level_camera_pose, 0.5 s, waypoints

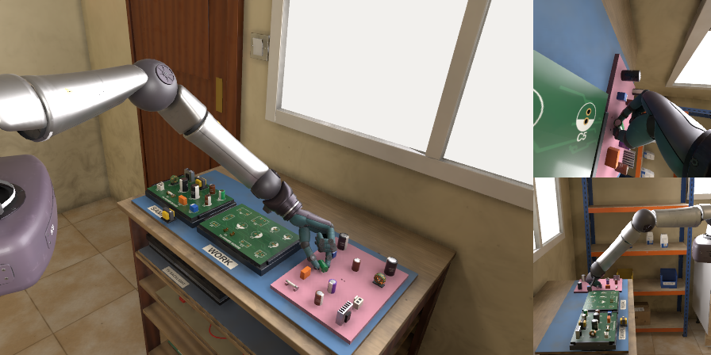R 169 572 693, 20 71 -68, 96 0 28, 5, tips 15 32 124, 16 59 126, 6 44 71, -9 40 62, -21 39 56. Camera 1407, 3 45 89, 100 -6 0
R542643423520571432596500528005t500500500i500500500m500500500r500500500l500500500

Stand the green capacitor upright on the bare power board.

R541635424519586452593500537000t501505498i501494498m500500495r500500496l500501497
